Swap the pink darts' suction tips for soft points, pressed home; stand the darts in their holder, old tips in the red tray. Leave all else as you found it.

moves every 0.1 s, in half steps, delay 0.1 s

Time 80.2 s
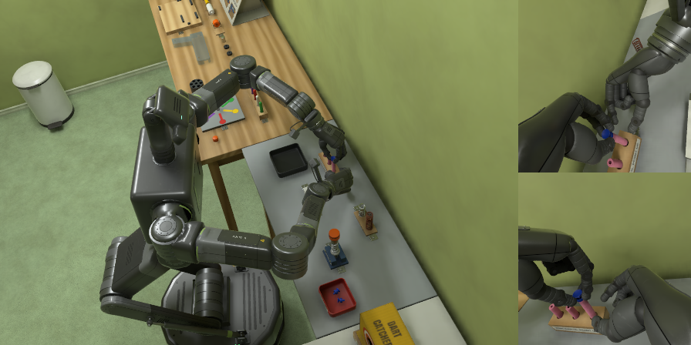C550 R518848543487559580599500516014t515527625i515567626m507544574r490540566l478539559e478793430 L516840551502600498412503547006t515464624i524443625m506443625r490457556l478458551e445797625

L498510498
L498510498
L498510498
L498508498t501491497m499506497
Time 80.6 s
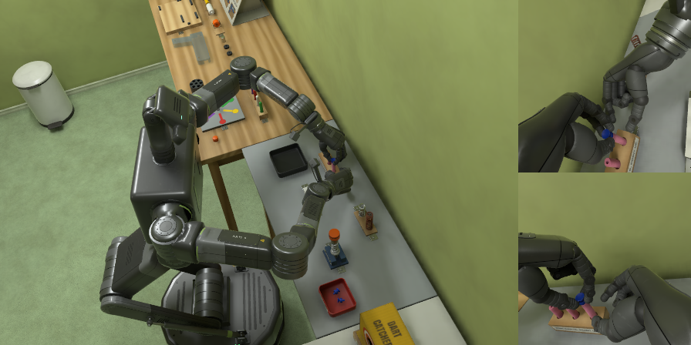C550 R518848543487559580599500516014t515527625i515567626m507544574r490540566l478539559e478793430 L516842551502600498412503547006t515464624i524443625m506443625r490457556l478458551e445798625

L498508498
L498508498
L498508498
L498508498
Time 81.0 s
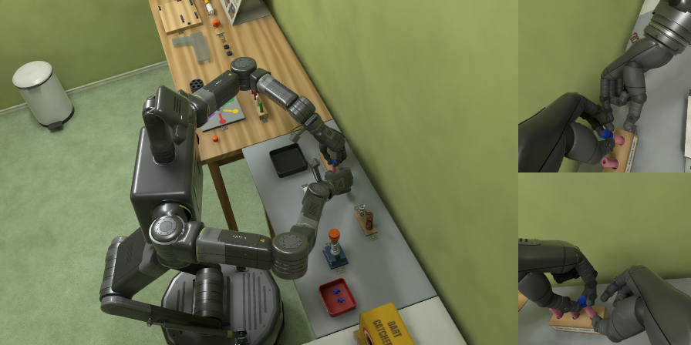C550 R518848543487559580599500516014t515527625i515567626m507544574r490540566l478539559e478793430 L516844550502600498412503547006t515464624i523443625m505444625r490457556l478458551e445799625

hold
L498502500
hold
hold
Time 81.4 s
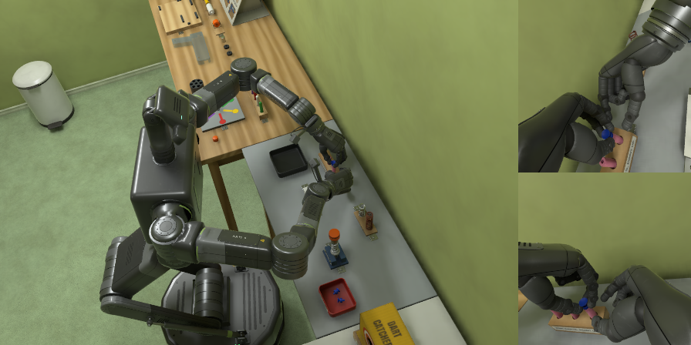C550 R518848543487559580599500516014t515527625i515567626m507544574r490540566l478539559e478793430 L516845551502600498412503547006t515464624i523443625m505444625r490457556l478458551e445800625

L498496498
hold
hold
L498496498
hold
L498496498
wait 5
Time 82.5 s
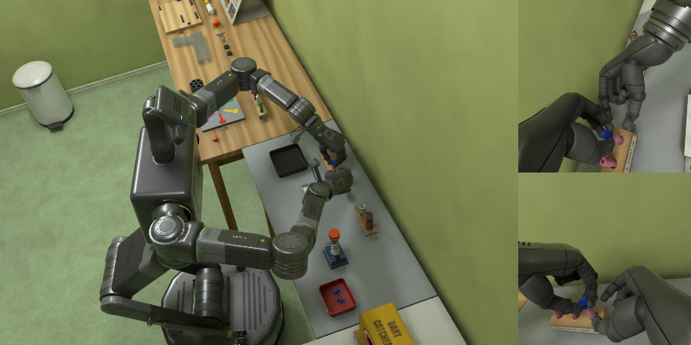C550 R518848543487559580599500516014t515527625i515567626m507544574r490540566l478539559e478793430 L516845551502600498412503547006t515464624i523443625m505444625r490457556l478458551e444800625

R496506510
R495514520e501530516
R493518526e501538520 Lm500504498
R495516524e499536518
R495514520e499530516
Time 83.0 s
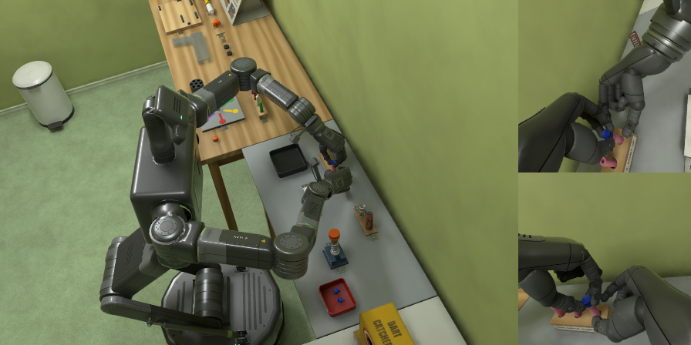C550 R517850546487559580599500516014t515527625i515567626m507544574r490540566l478539559e479797432 L516845551502600498412503547006t515464624i523443625m505444625r490457556l478458551e444800625

R495510516e499526514
R496506510e500516508
Re500508504
L498496498
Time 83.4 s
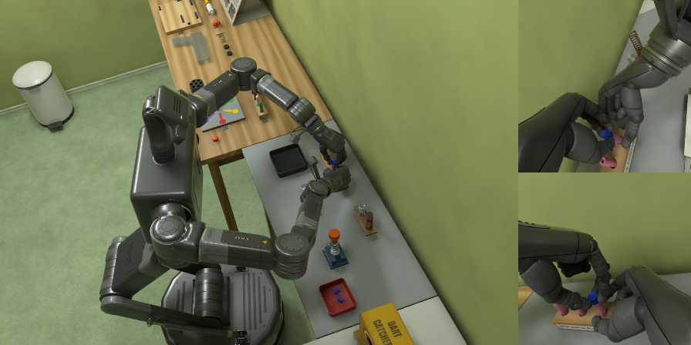C550 R517853549487559580599500516014t515527625i515567626m507544574r490540566l478539559e478802435 L516845551502600498412503547006t515464624i523443625m505444625r490457556l478458551e444800625

Rt500504500i500496500
Rt500506500i500494500
hold
Rt500505500i501494500
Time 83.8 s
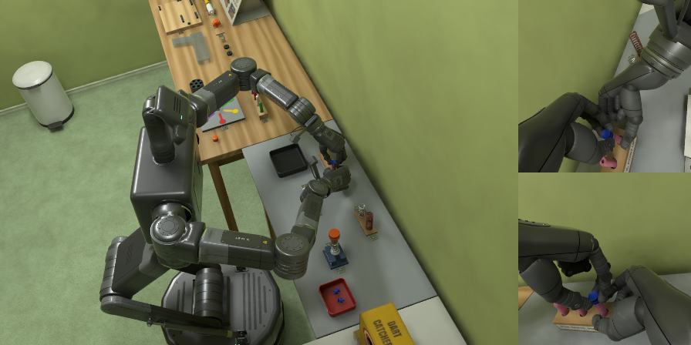C550 R517853550487559580599500516009t515530625i515564626m507544574r490540566l478539559e478802435 L516845551502600498412503547006t515464624i523443625m505444625r490457556l478458551e445800625

Rt500505500i501494500
Rt500505500i501494500
Rt500504499i500495499
Rt501512496i502487495m500500498r500500498l501500499
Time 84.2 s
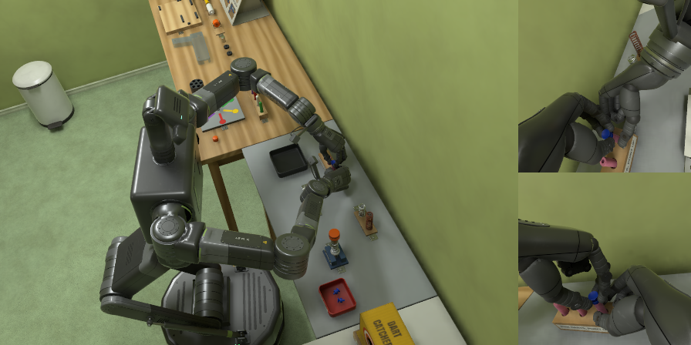C550 R517853550487559580599500516003t515534625i516559626m507544574r490540566l478539559e478802435 L516845551502600498412503547006t515464624i523443625m505444625r490457556l478458551e445800625

Rt502520492i504480491m500500497r500500497l501500497
Rt502523490i504478489
Rt502524491i503477490m500500497r500500497
Rt502522491m500500497r500500497l501501498
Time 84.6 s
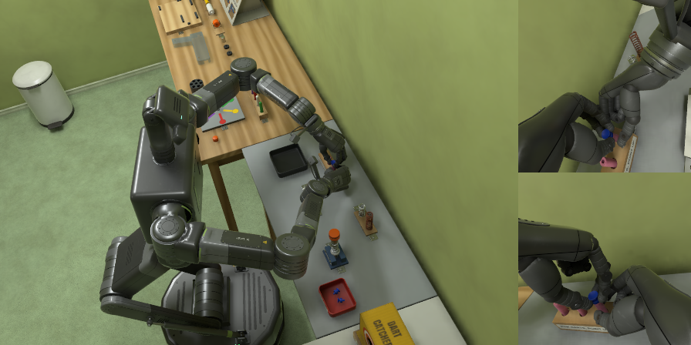C550 R517853550487559580599500516000t516536624i519557626m507544572r490540563l479539557e478802435 L516845550502600498412503547006t515464624i524443625m505444624r490457556l478458551e445800625

Rm500500497l501501498
Rt503522491m500500497r500500497l500501498
hold
Rm500500497r500501497l500500498
L498496498t500485495i499509497m500506498
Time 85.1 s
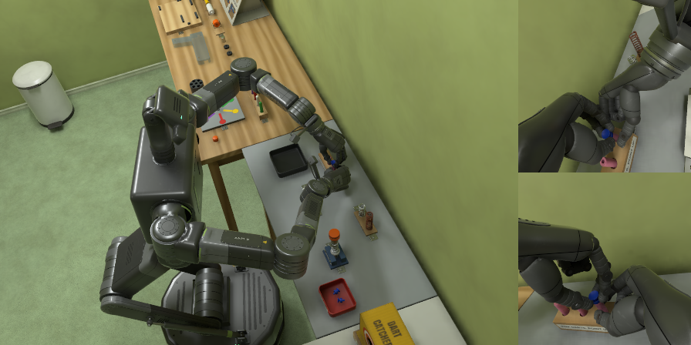C550 R517853550487559580599500516000t515536624i518557626m507544567r490540559l479540554e478802435 L516845550502600498412503547006t515464624i524443625m505444624r490457556l478458551e445800625

R500500496t504522491m500500497l500501498 L498492498t501480493i498511496m500508497
Rm500500497r499501498e496512498 L498486498m500509496
R498502496 L498484498i497511496
Re496516498 L498480498m500510495
R498506498m500501499r500502499l500501499 L498480498i497512495
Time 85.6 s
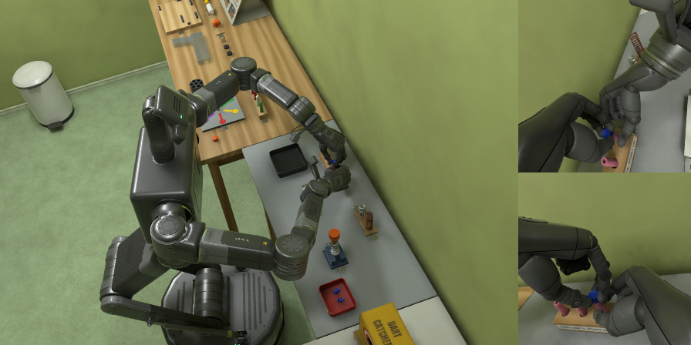C550 R517853550487558580599500516000t517536624i518557626m507544563r490542557l478541552e478803435 L516844551502600498412503547004t515462624i524443625m505443625r490457556l478458551e445799625

Re498518500 L498478498
R498508496 L498478498
R498510494498500500500e496518498 L498480498
L498484498
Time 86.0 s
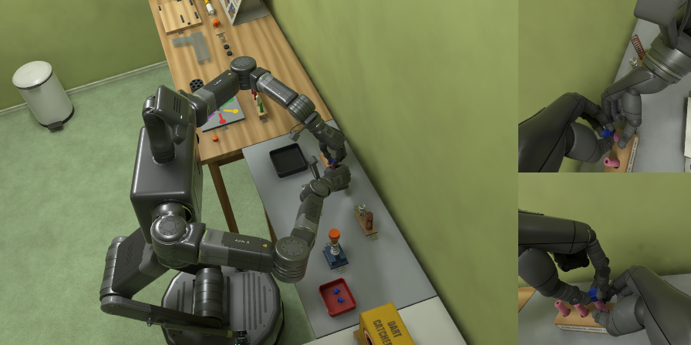C550 R517853550487558580599500516000t519537624i518555625m507545562r490543556l478542551e478806434 L516842551502600498412503547003t514461624i523443625m506443625r490457556l478458551e445799625

R500508492t498520492
hold
Lt502483493m500511494
Rt498523490i503477488 Lt503479491i498514494m500513493
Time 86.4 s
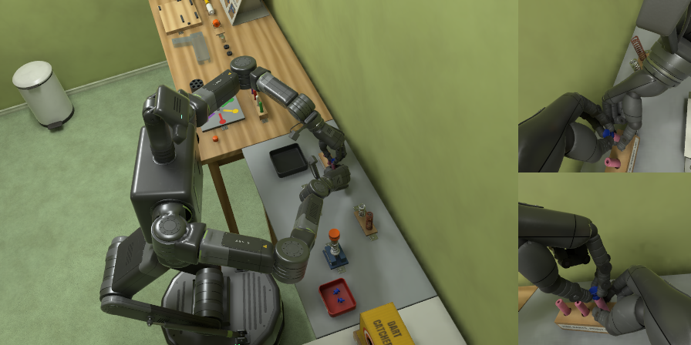C550 R516853551487559580599499517000t520538623i518554625m507545562r490543556l478542551e477807434 L516841550502600498412503547003t514461624i523443625m506443625r490457556l478458551e445798625

R500510490t499528486i504472484 L500486498t504474488i497517493m499516491
R500512490t499529486i505471484e496516498 Lt504473487
R501514488t499528486i506472484e494520496 L498484500t504470485
R501514486t498525488i506472484e494520494 L498484500m502508496
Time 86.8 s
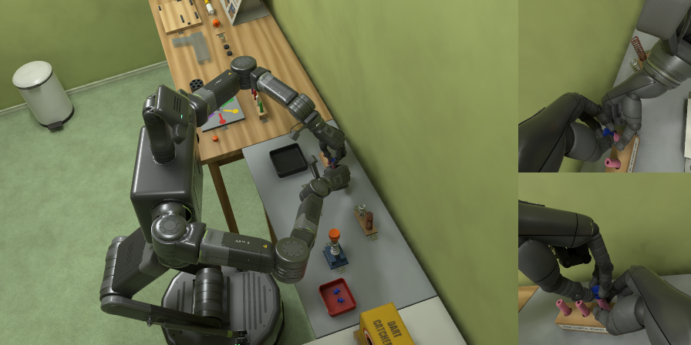C550 R516853551487559580599499517000t520542622i517553624m507545562r490543556l478542551e477808435 L516841550502600498412503547000t515457622i525443625m503451621r490457556l478458551e445798625

Rt497520490i506472484 Lt503484491m502503499
Lt500512505i500499501m503490506r500503510l501503508
Lt500508505i500502501m502494506
R501510484 Lm501495505
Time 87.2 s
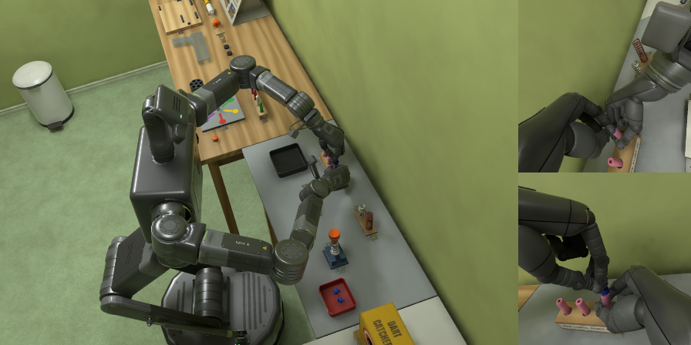C550 R516854551487559580599499517000t521545621i517551624m507545562r490543556l478542551e477810435 L516839551502600498412503547000t516450620i524446625m505454620r490458558l478459553e445798625

Rt495519490 Lt499504501i499502499m500496502l500500502
R498498498500500500500 L498498498t500490495i497510496m500503498r500499498l500499499
Rt498522488i505474485 Lt502478488i495516493m499508495r500500497l501500497
Lt503475487i495518493m499510495l501500497
